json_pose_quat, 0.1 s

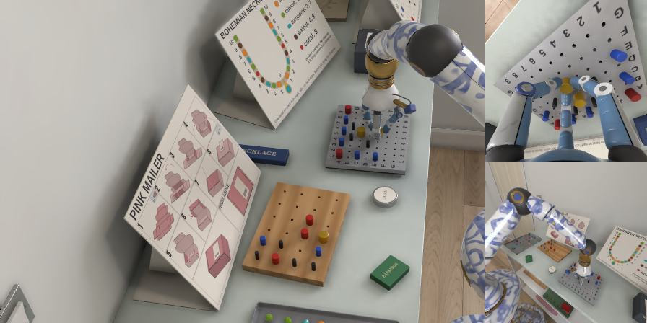R 311 -405 860, -1 -1 -100, 99 12 -1, 17, tips 0 -15 146, 14 8 147, -15 9 146. Camera 642 924 2017, 1 -74 -67, -99 7 -10
{"arm": {"position": [0.311, -0.405, 0.860], "rotation": [0.001, 0.662, 0.750, -0.006], "gripper": 0.017, "thumb": [0.000, -0.015, 0.146], "index": [0.014, 0.008, 0.147], "middle": [-0.015, 0.009, 0.146]}}

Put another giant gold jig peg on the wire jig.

{"arm": {"position": [0.311, -0.405, 0.855], "gripper": 0.001, "thumb": [0.000, -0.008, 0.143], "index": [0.003, 0.001, 0.142], "middle": [-0.006, 0.004, 0.142]}}
